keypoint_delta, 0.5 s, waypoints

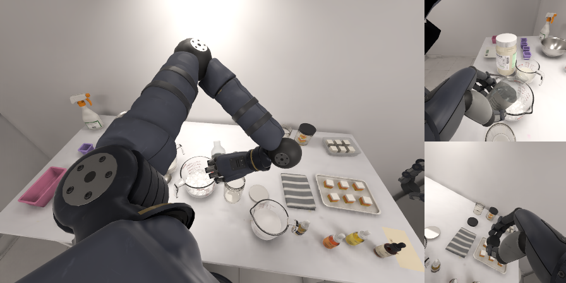R 432 333 185, -19 95 26, 10 -24 97, 19, tips 15 29 124, 23 61 125, 6 64 125, -10 43 56, -22 42 51. L 27 460 337, -21 84 49, 95 7 29, 43, tips 15 -18 124, 21 -75 125, 4 -76 125, -13 -73 122, -28 -72 109. Camera 1571, 0 72 69, 100 0 0

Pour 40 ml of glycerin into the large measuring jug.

R500500500501496514498504485t501519494i499492497m500487495r500500500l501500500 L478553476459522447494514440t501480496i500511498m500506499r500503499l500500500
